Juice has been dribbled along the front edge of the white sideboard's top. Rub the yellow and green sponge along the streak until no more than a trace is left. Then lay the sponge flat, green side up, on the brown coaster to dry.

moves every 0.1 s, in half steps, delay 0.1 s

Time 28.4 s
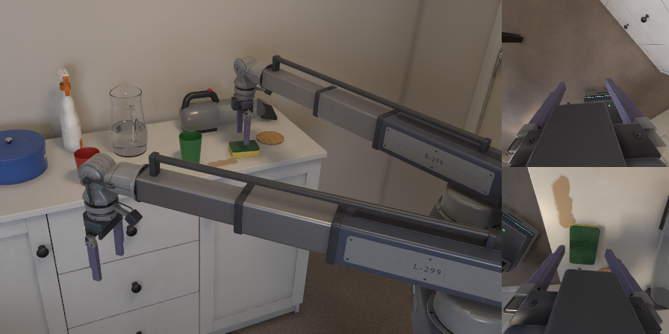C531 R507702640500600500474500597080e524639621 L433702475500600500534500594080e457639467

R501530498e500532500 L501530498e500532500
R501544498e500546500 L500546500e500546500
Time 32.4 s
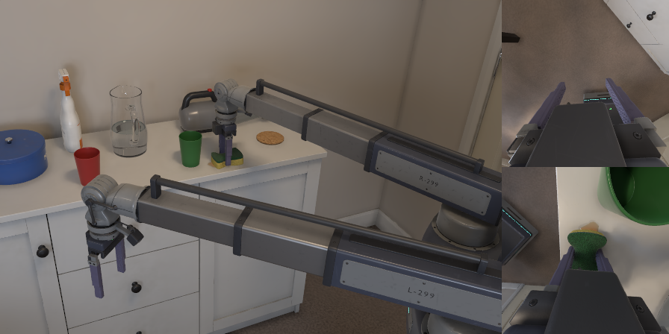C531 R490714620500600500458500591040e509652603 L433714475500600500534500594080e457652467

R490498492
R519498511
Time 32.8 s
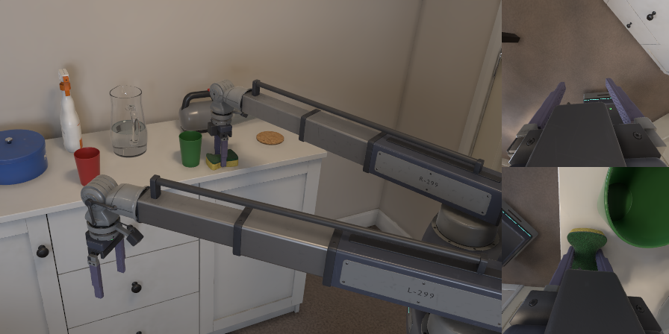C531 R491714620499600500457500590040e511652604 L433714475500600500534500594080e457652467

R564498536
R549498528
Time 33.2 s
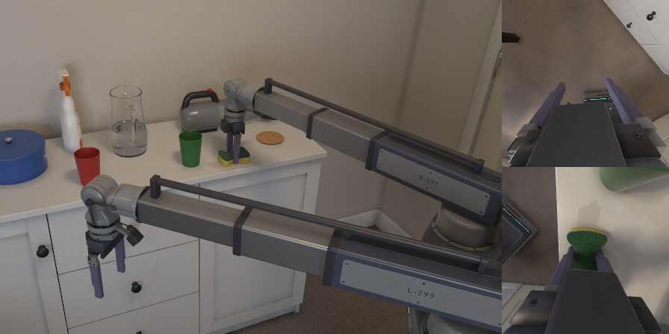C531 R500714625499600500457500590040e519652608 L433714475500600500534500594080e457652467

hold
hold
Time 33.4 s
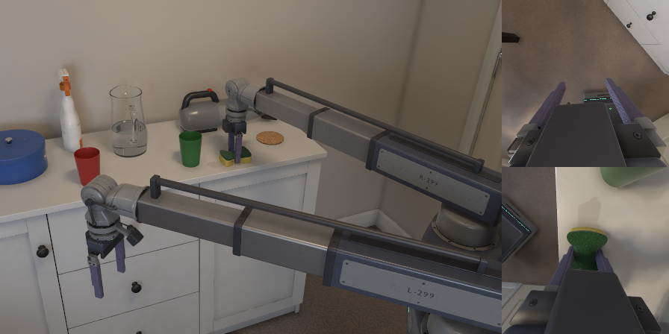C531 R501714626499600500457500590040e519652608 L433714475500600500534500594080e457652467

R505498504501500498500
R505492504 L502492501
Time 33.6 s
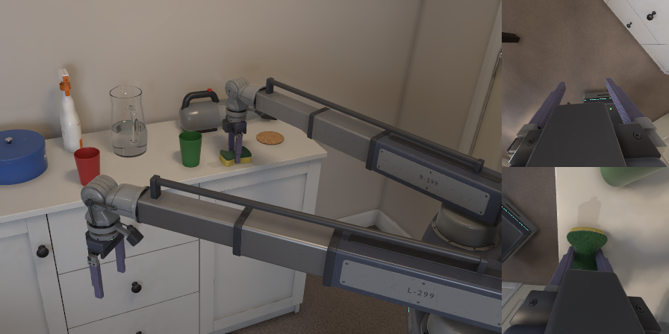C531 R501714626499600500457500590040e519652608 L433714475500600500534500594080e457652467

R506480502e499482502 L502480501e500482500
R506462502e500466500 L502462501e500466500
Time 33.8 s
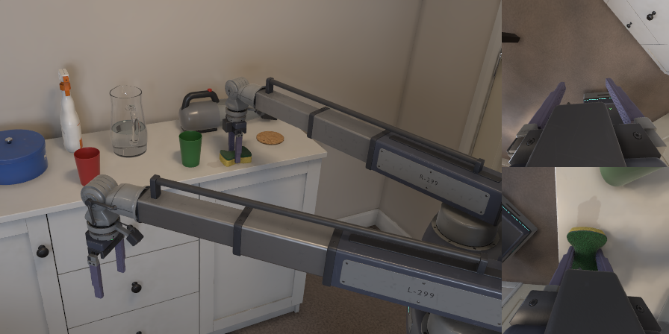C531 R501714626499600500457500590040e519651608 L433714475500600500534500594080e457651467

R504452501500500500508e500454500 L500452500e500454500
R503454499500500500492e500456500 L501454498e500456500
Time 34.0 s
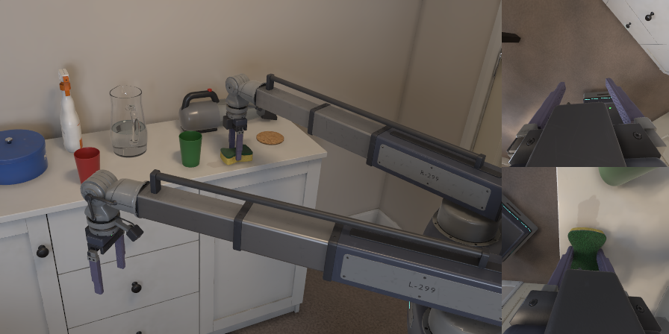C531 R501710626500600500457500590047e519649608 L433710476500600500534500594080e457649467

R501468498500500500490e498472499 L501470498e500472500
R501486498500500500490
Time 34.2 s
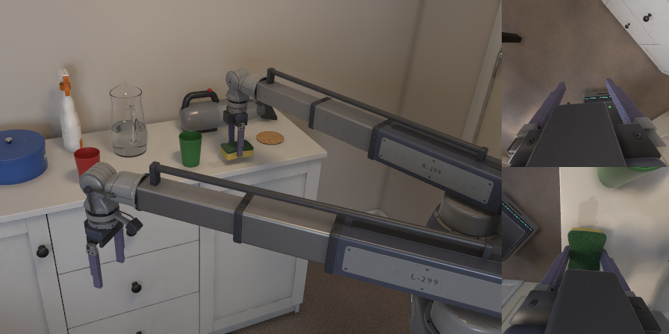C531 R501706626500600500457500590058e519644609 L433706476500600500534500594080e457644467

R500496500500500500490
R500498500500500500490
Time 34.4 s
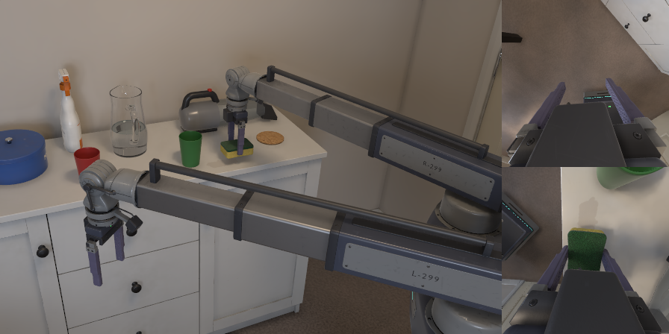C531 R501706626500600500457500590063e519643609 L433705475500600500534500594080e457643467

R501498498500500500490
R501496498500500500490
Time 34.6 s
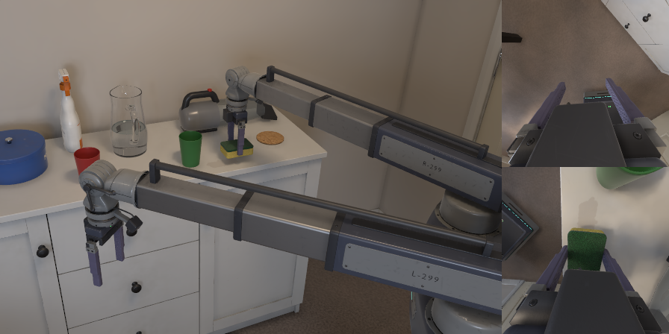C531 R501706626500600500457500590064e519643609 L433706475500600500534500594080e457643467

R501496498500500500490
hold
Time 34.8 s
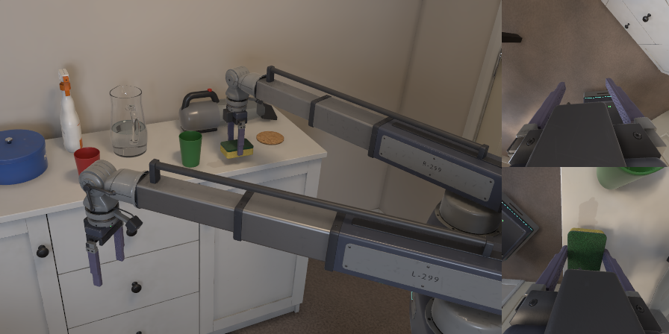C531 R501706626500600500457500590058e519643609 L433706475500600500534500594080e457643467

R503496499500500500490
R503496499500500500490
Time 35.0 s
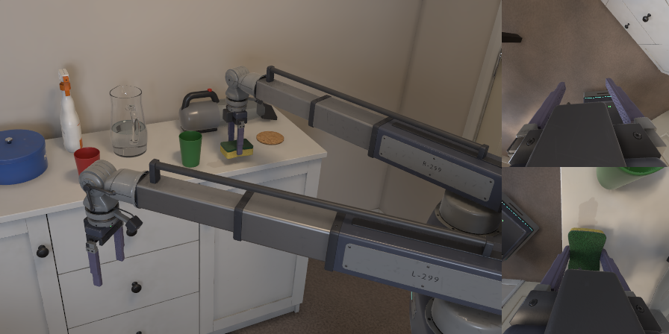C531 R501706626500600500457500590056e519643609 L433706475500600500534500594080e457643467

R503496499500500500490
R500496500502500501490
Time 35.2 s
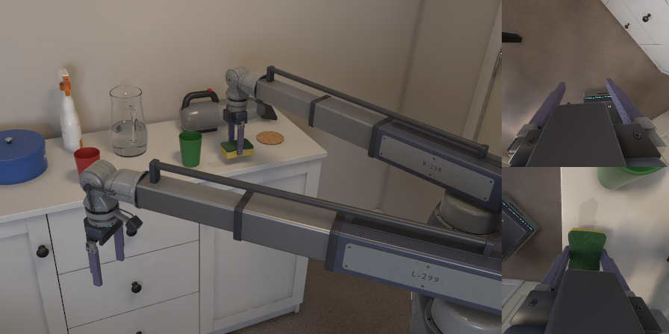C531 R501706626500600500457500590056e519643609 L433706475500600500534500594080e457643467

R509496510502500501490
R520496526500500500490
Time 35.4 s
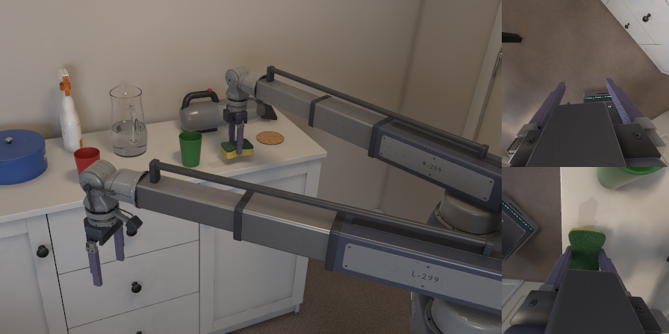C531 R501706627500600500457500590047e519643609 L433706475500600500534500594080e457643467

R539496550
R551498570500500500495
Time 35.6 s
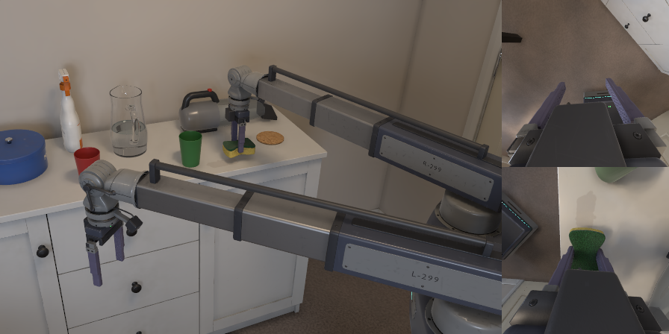C531 R505706631500600500457500590041e522643613 L433706475500600500534500594080e457643467

R563498584
R567496592
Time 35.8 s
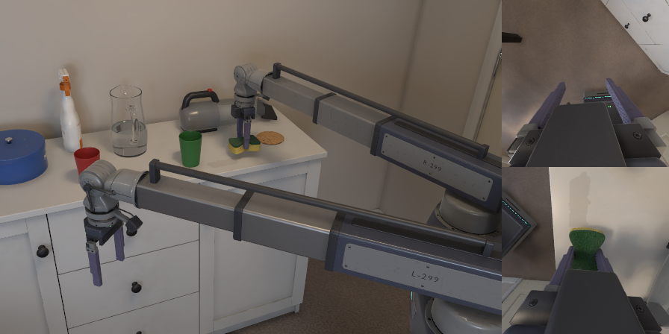C531 R510706639500600500457500590040e527643620 L433706475500600500534500594080e457643467

R568496595
R570496595
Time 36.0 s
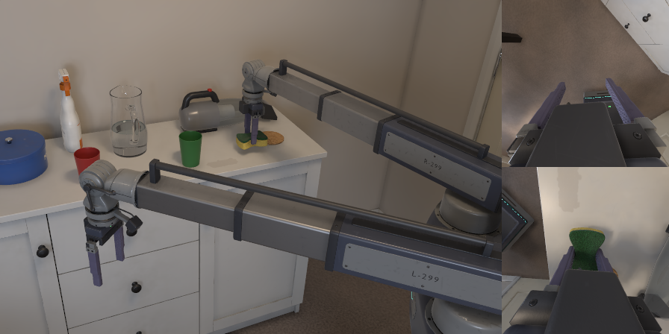C531 R515706646500600500457500590040e529643624 L433706475500600500534500594080e457643467

R567496590
R560496581
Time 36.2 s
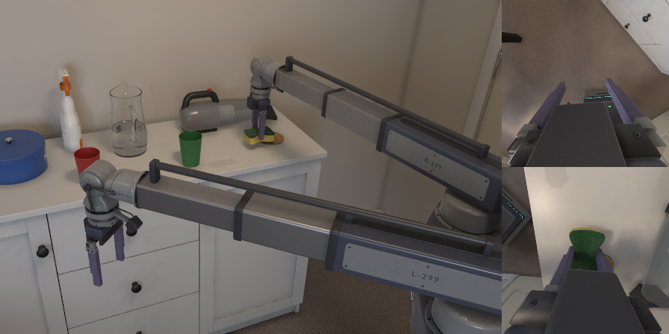C531 R523706657500600500457500590039e537643636 L433706475500600500534500594080e457643467

R546496566
R535496549 L501498498
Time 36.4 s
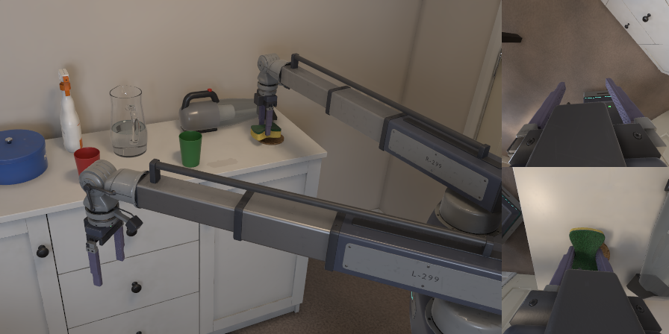C531 R527706662500600500457500590039e540643640 L433706476500600500534500594080e457643467

R521496529
R511496510
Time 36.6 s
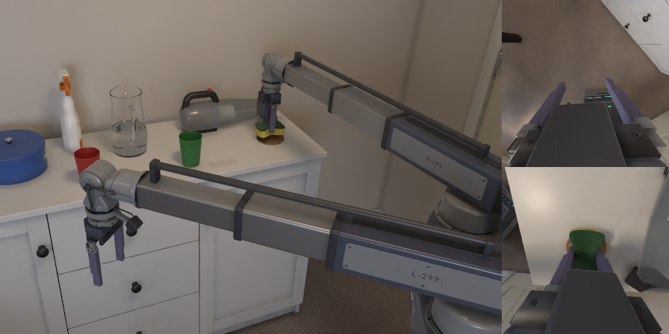C531 R530706667500600500457500590039e543643646 L433706476500600500534500594080e457643467

R504496501
hold
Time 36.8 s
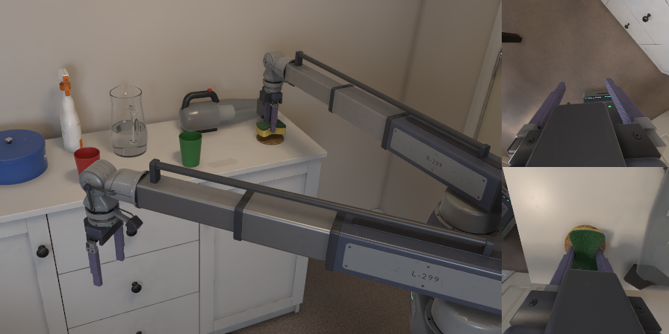C531 R531706668500600500457500590039e544643646 L433706476500600500534500594080e457643467

hold
hold
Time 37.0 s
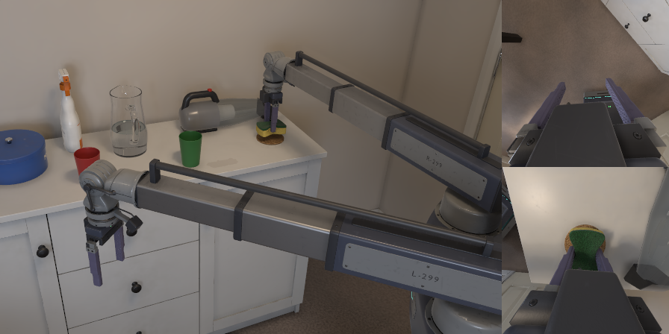C531 R531706668500600500457500590039e544643646 L433706476500600500534500594080e457643467

hold
R501502498 L501504498
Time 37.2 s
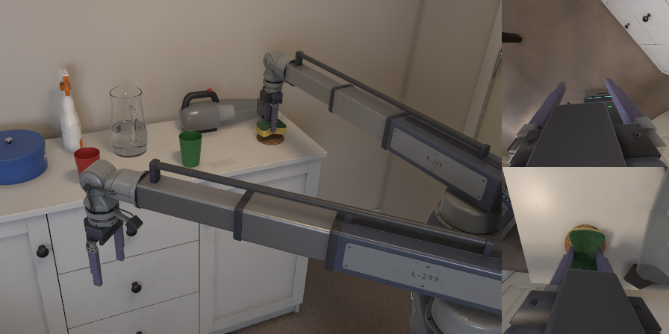C531 R531706668500600500457500590039e544643646 L433706476500600500534500594080e457643467

R501514498e500518500 L501516498e500518500
R501528498e500530500 L501528498e500530500
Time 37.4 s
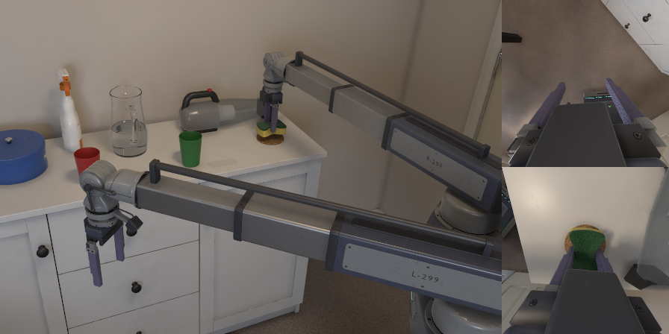C531 R531706668500600500457500590039e544643646 L433706475500600500534500594080e457643467

R501530498e500534500 L501532498e500534500
R501520498e500524500 L501522498e500524500
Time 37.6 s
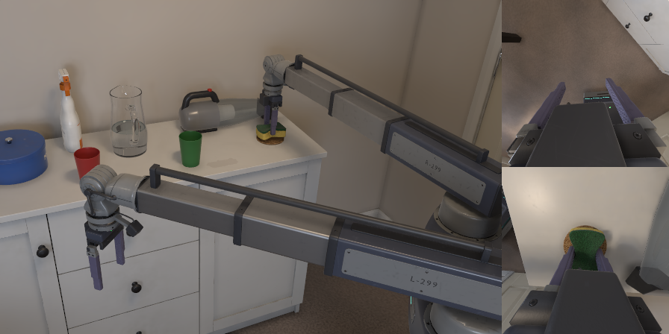C531 R531710668500600500457500590039e544647646 L433710475500600500534500594080e457647467

R501506498
hold
